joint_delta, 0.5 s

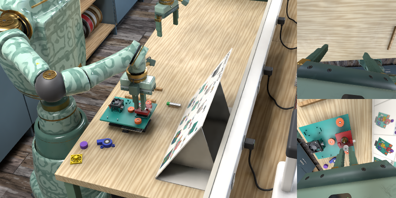R joints 86 38 -86 98 117 -108 4, 489 -178 116, 0 0 -100, 100 0 0, 14. L joints 95 65 -92 113 121 -105 65, 432 317 151, 1 0 -100, -29 -96 0, 110. Torso joints 357. Base. Camera 973 -1252 1055, -31 73 -61, 94 34 -6

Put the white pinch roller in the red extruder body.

R497501501502496503499496 B500500500
